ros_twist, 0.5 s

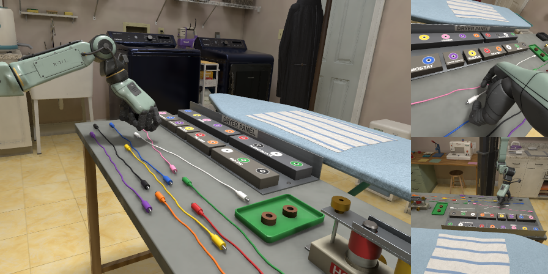R 413 -290 36, 25 20 -95, -6 -97 -22, 26, tips 22 25 129, 22 87 131, 8 53 89, -13 49 80. Base. Camera -463 -716 329, 93 22 -31, 25 -97 6

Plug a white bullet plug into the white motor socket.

twist: {linear: {x: -0.016, y: -0.021, z: -0.008}, angular: {x: -0.08, y: -0.26, z: 1.04}}
gripper: {position: 0.026}
thumb: {thumb_x: 0.000, thumb_y: 0.000, thumb_z: 0.000}
index: {index_x: 0.000, index_y: 0.000, index_z: 0.000}
middle: {middle_x: 0.000, middle_y: 0.000, middle_z: 0.000}
ring: {ring_x: 0.000, ring_y: 0.000, ring_z: 0.000}
cmd_vel: {linear: {x: 0.000, y: 0.000}, angular: {z: 0.000}}
